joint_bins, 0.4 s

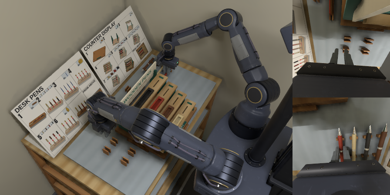R joints 22 53 20 79 -45 55 -72, 557 -287 858, -1 0 -100, 100 0 -1, 12. L joints 7 46 8 75 -29 62 -77, 574 247 944, 0 0 -100, -100 0 0, 18. Torso joints 554. Base. Camera 67 712 2058, 32 -52 -79, -84 -54 1

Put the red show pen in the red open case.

127 89 135 159 139 138 132 0 128 128 128 128 128 128 128 43 128 128 128 128
